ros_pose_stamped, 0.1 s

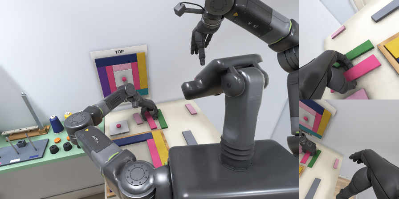R 437 -5 412, 0 -1 -100, 100 0 0, 96, tips 15 -12 123, 21 106 124, 4 106 125, -13 107 122, -28 104 102. L 592 194 15, 0 0 -100, -27 96 0, 31, tips 15 -23 124, 24 -68 126, 6 -69 125, -10 -41 65, -21 -39 58. Base. Camera -176 178 640, 84 1 -55, -3 -100 -7
right_pose: {position: {x: 0.4373, y: -0.0047, z: 0.4124}, orientation: {x: 0.707, y: 0.707, z: -0.003, w: 0.001}}
right_gripper: {position: 0.0960}
right_thumb: {thumb_x: 0.0149, thumb_y: -0.0120, thumb_z: 0.1231}
right_index: {index_x: 0.0211, index_y: 0.1056, index_z: 0.1242}
right_middle: {middle_x: 0.0039, middle_y: 0.1063, middle_z: 0.1253}
right_ring: {ring_x: -0.0126, ring_y: 0.1067, ring_z: 0.1216}
right_little: {little_x: -0.0282, little_y: 0.1044, little_z: 0.1022}
left_pose: {position: {x: 0.5919, y: 0.1940, z: 0.0148}, orientation: {x: 0.137, y: -0.991, z: 0.001, w: 0.000}}
left_gripper: {position: 0.0307}
left_thumb: {thumb_x: 0.0146, thumb_y: -0.0227, thumb_z: 0.1245}
left_index: {index_x: 0.0239, index_y: -0.0681, index_z: 0.1256}
left_middle: {middle_x: 0.0061, middle_y: -0.0686, middle_z: 0.1255}
left_ring: {ring_x: -0.0096, ring_y: -0.0405, ring_z: 0.0650}
left_little: {little_x: -0.0214, little_y: -0.0392, little_z: 0.0583}
base: {forward: 0.0000, left: 0.0000, turn_left: 0.000}

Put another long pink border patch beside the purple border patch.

right_pose: {position: {x: 0.4373, y: -0.0048, z: 0.4125}, orientation: {x: 0.707, y: 0.707, z: -0.003, w: 0.001}}
left_pose: {position: {x: 0.5912, y: 0.1939, z: 0.0181}, orientation: {x: 0.137, y: -0.991, z: 0.001, w: 0.001}}
left_gripper: {position: 0.0149}
left_thumb: {thumb_x: 0.0157, thumb_y: -0.0353, thumb_z: 0.1214}
left_index: {index_x: 0.0232, index_y: -0.0619, index_z: 0.1244}
left_middle: {middle_x: 0.0060, middle_y: -0.0633, middle_z: 0.1233}
left_ring: {ring_x: -0.0096, ring_y: -0.0405, ring_z: 0.0622}
left_little: {little_x: -0.0203, little_y: -0.0396, little_z: 0.0553}
base: {forward: 0.0001, left: 0.0000, turn_left: 0.000}
